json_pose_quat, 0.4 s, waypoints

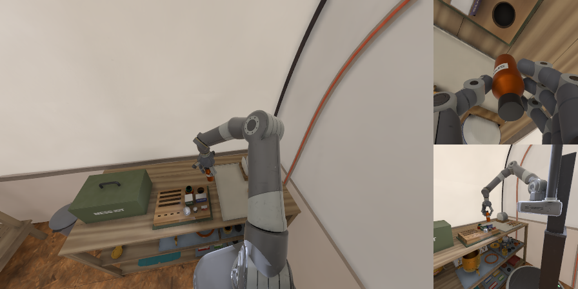R 645 14 191, 5 -10 -99, 92 40 1, 42, tips 0 -31 175, 30 25 177, 0 35 179, -30 25 177. Base. Camera 22 134 959, 74 -21 -64, -27 -96 0
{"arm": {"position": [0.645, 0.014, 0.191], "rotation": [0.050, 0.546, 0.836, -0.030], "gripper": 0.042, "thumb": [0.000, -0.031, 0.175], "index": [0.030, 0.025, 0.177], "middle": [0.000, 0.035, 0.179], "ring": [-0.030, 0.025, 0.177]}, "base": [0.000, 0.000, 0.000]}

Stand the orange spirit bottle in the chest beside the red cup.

{"arm": {"position": [0.599, 0.096, 0.166], "rotation": [0.066, 0.544, 0.836, -0.040], "gripper": 0.028, "thumb": [0.000, -0.023, 0.173], "index": [0.030, 0.024, 0.177], "middle": [0.000, 0.023, 0.176], "ring": [-0.030, 0.024, 0.177]}, "base": [0.000, 0.000, 0.001]}
